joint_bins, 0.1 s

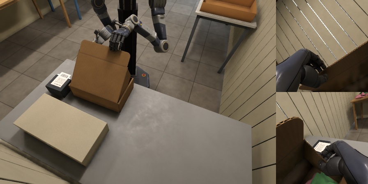R joints 51 -18 -61 124 -63 -64 116, 451 -263 940, 86 -4 -50, -5 -100 0, 0, tips 17 50 121, 21 66 125, 4 65 125, -13 60 121, -27 62 109. L joints 12 37 -64 121 -21 -67 44, 485 -60 1081, 71 -29 -64, -59 25 -77, 10, tips 16 -34 124, 21 -61 125, 4 -58 126, -12 -58 122, -28 -60 109. Torso joints 553. Base. Camera 1189 62 1642, -59 3 -81, 0 100 4

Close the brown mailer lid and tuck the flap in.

128 128 128 128 128 128 128 1 128 128 128 128 128 128 128 128 128 128 128 128 128 128 128 128 128 128 128 128 128 128 3 127 127 128 128 129 128 128 129 128 128 129 128 128 129 128 128 128 128 128
